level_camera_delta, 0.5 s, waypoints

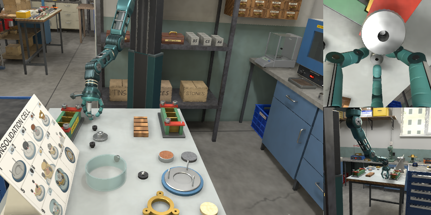R -314 673 1300, 0 100 -1, -1 1 100, 36, tips 0 -27 152, 23 13 152, -23 13 152. Base. Camera 1538, 3 42 91, 100 -7 0

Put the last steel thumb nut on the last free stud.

R500500500500500500486t500507500i493496500m507496500 B500500500
